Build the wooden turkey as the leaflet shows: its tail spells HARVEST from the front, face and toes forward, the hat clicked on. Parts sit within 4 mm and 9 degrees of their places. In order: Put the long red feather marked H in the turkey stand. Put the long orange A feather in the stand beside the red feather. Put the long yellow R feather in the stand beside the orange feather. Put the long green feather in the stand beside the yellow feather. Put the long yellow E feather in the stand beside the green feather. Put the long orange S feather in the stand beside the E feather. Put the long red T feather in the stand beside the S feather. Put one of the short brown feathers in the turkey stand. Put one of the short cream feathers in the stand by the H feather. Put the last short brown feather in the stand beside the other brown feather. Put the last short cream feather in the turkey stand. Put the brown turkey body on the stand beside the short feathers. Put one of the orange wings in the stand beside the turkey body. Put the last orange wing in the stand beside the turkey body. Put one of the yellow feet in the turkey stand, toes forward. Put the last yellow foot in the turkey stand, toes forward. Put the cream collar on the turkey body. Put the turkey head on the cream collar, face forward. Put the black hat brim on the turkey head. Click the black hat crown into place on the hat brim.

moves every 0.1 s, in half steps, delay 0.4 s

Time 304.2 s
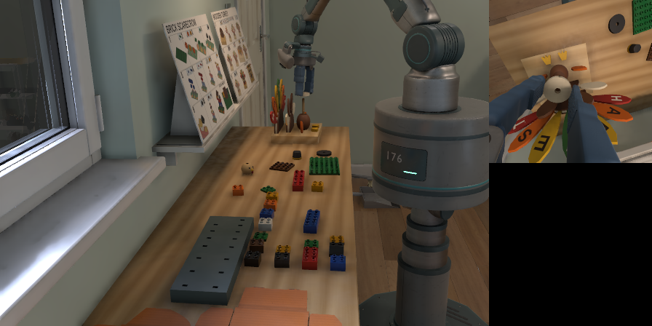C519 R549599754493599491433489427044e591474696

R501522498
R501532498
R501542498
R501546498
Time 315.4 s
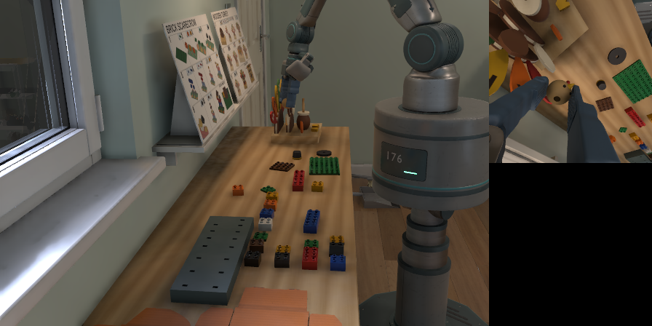C519 R539600727484598492542500409039e590465683

R535494557
R528502543
R515510526
R509512512
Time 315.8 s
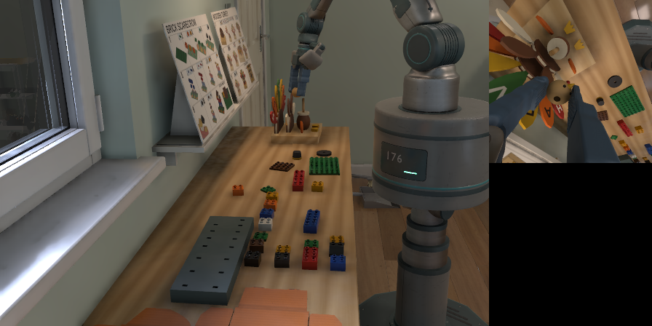C519 R550595745485598492547500412039e596467690

hold
hold
hold
hold
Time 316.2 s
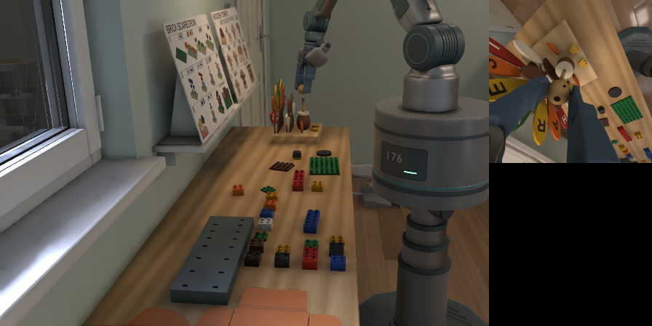C519 R555597753485599492546500411038e597470694

hold
R498498496
hold
hold
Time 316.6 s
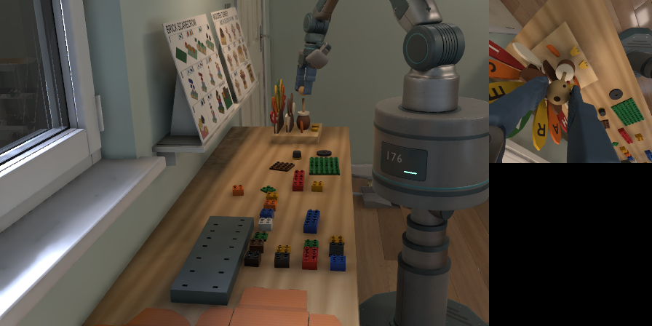C519 R555597754485599492546500411039e597470694

hold
R499504497
R499510497
R499514497
R501512498
R501516498
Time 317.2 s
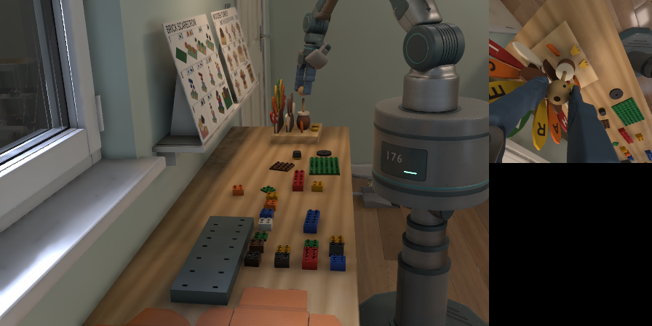C519 R555597753485599492546500411039e597471695

R501522498
R501534498
R501542498
R499544497
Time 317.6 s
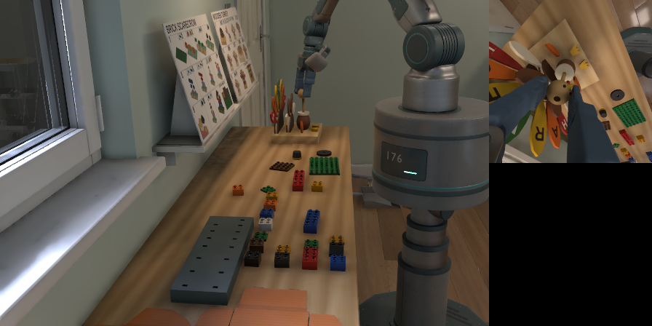C519 R555600753485599492546500411039e596472696

R499538497
R499526497
R501516498
hold
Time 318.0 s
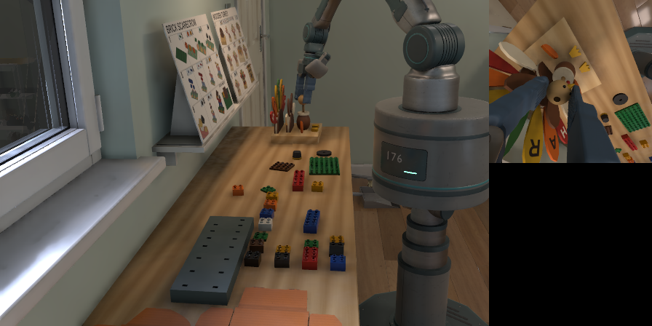C519 R555608753485599492546500411039e594477700

hold
hold
R499498497500500500510
hold
